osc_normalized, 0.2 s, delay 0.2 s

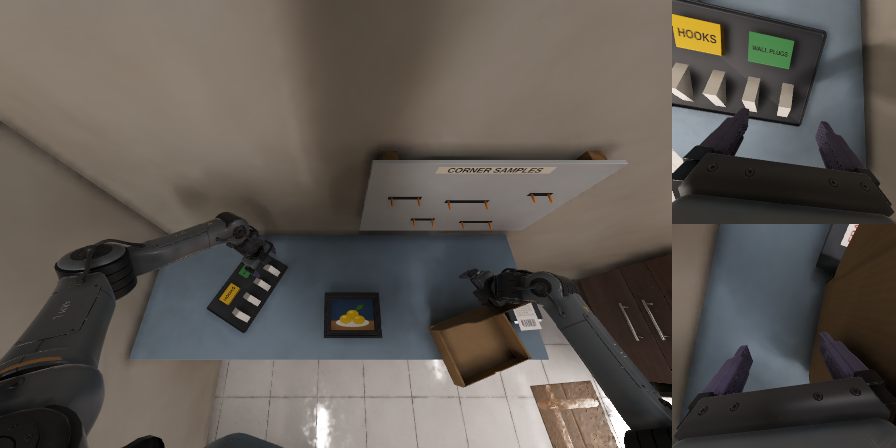R 510 -390 189, 21 -3 -98, -64 -76 -11, 94. L 424 357 114, 0 0 -100, 97 -23 0, 94. Base. Head 15 63. Camera 221 16 1007, 44 12 -89, 26 -96 0

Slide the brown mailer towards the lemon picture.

[-0.143, -0.142, 0.034, 0.020, 0.107, 0.062, -1.00, 0.000, 0.000, 0.000, 0.000, 0.000, 0.000, -1.00, 0.000, 0.000, 0.000, 0.000, 0.000]
